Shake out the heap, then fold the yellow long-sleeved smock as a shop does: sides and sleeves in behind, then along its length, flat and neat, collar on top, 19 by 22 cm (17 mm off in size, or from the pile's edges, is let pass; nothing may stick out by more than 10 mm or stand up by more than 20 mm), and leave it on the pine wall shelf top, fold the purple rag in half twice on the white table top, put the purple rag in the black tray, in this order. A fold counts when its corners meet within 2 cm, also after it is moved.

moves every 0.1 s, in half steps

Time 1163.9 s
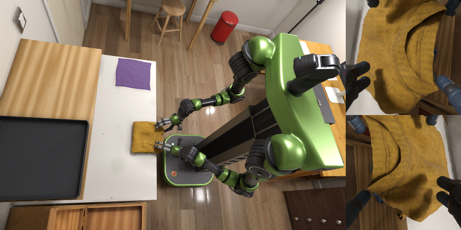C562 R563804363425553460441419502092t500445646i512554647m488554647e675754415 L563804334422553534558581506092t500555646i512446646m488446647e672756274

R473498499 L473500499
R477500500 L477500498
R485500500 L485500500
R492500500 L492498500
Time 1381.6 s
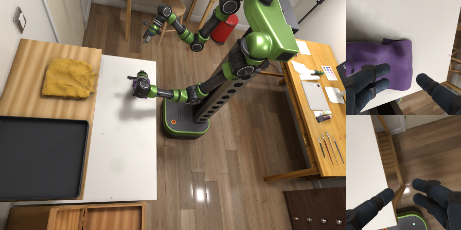C562 R527772513463593501514505599024t500479645i512520647m488520647e622768525 L524785438499588547504453588036t500527646i512474647m488474646e608763408

hold
L502498499
hold
Lt500504500i500496500m500496500
L501498496498496499500t500512500i500488500m500488500
L502498491495490497500
L503498481492480494500
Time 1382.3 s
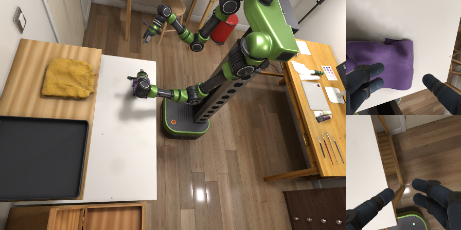C562 R527772513463593501514505599024t500479645i512520647m488520647e622768525 L524785437498589545501455589056t500537646i512464647m488464647e608763408

L503498472489472489500
L503500466486466487500
L502500464484464486500
L502500464484464486500
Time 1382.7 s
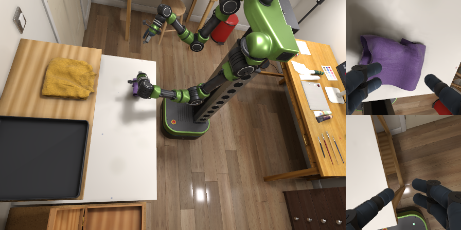C562 R527772513463593501514505599024t500479645i512520647m488520647e622768525 L524785431497593538481462591059t500538646i512462647m488462646e611764408

L503500466484464486500
L504502468484464486500
L504502468484462488500
L504502468484462488500
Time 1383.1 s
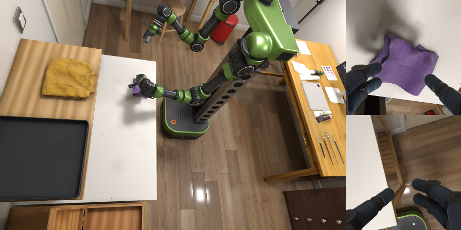C562 R527772513463593501514505599024t500479645i512520647m488520647e622768525 L524785426498596529459473587059t500538646i512462647m488462646e613765408

L504502468484462488500
L504504470484462486500
L503504472484462488500
L505506472485462490500
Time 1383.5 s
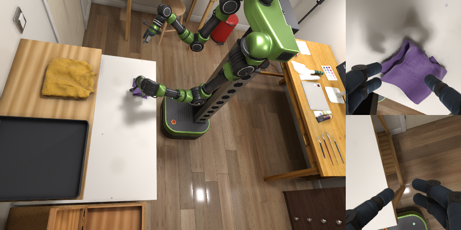C562 R527772513463593501514505599024t500479645i512520647m488520647e622768525 L525786420500598520439484578059t500538646i512462647m488462646e615765409

L505506472486460494500
L506508469486460495500
L506510469486460495500
L508512471486460495500
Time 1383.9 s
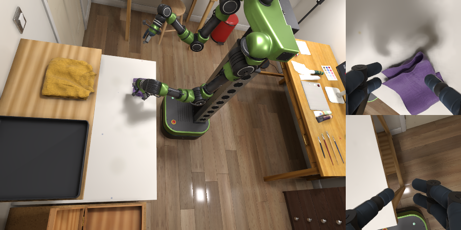C562 R527772513463593501514505599024t500479645i512520647m488520647e622768525 L525788415500599512423492563059t500538646i512462647m488462646e618766409

L507514471486460495500
L506516476487460497500
L506520478486460495500
L506522484484460496500
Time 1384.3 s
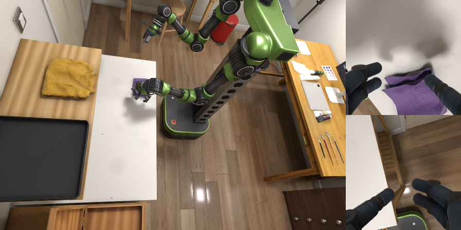C562 R527772513463593501514505599024t500479645i512520647m488520647e622768525 L526791411501600505410498544059t500538646i512462647m488462646e621767410

L503524489486462495500
L503532497489472499500
L504540501
L503538503
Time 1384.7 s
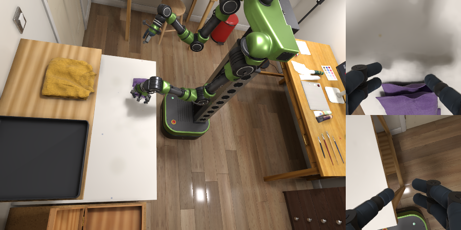C562 R527772513463593501514505599024t500479645i512520647m488520647e622768525 L526797410502600500405502530059t500538646i512462647m488462646e624767412

L501530504
L501520502500500500500
L502516501
L502514501
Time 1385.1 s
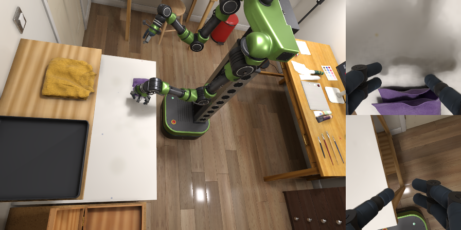C562 R527772513463593501514505599024t500479645i512520647m488520647e622768525 L526800410502600499405502530059t500538646i512462647m488462646e625768412

L503514503
L503516503
L503516503
L501514502
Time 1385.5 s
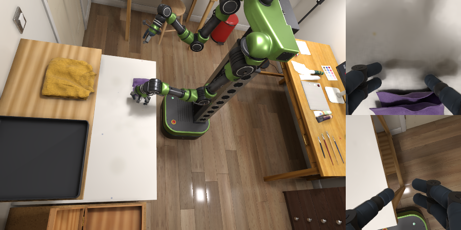C562 R527772513463593501514505599024t500479645i512520647m488520647e622768525 L527803411502600499405502530059t500538646i512462647m488462646e626768412

L501512502
L501506504
L502502506
L503502510t500501500
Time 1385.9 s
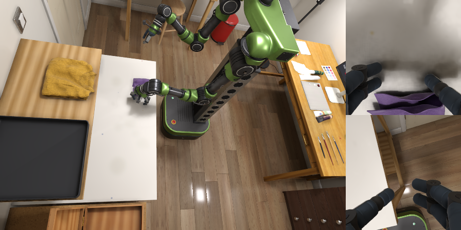C562 R527772513463593501514505599024t500479645i512520647m488520647e622768525 L526804411501600499404501530059t500538646i512462647m488462646e626768412

L504502513
L502502516t500502500
L503502518
L503502518
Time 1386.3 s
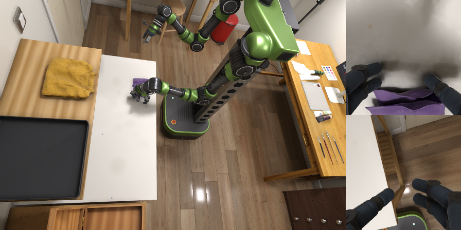C562 R527772513463593501514505599024t500479645i512520647m488520647e622768525 L526804413501600499404501529059t500539645i512462647m488462646e627768412

L503500518
L503500518t500502500
L503500518
L503500518
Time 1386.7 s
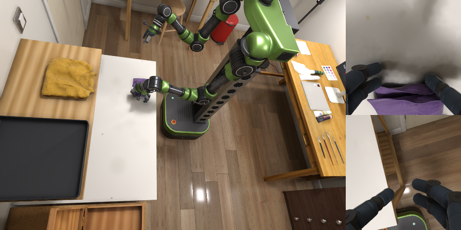C562 R527772513463593501514505599024t500479645i512520647m488520647e622768525 L527804416501600499404501530060t500540645i512462647m488462646e627768413

L501500518
L501500518
L501502518
L503502518
